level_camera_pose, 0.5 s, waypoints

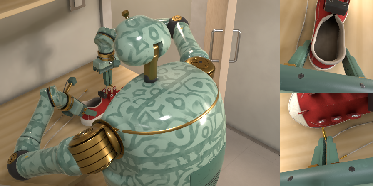R -149 956 1454, -1 100 -1, -72 -1 -70, 5. L -221 982 1296, 52 67 53, 71 1 -71, 63. Base. Camera 1041, -1 57 82, 100 1 0
R463739614499600499428499430005 L445746574552567553571501429063 B500500500

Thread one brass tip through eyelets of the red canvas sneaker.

R466740611499600499428499430000 L445746574552567553571501429054
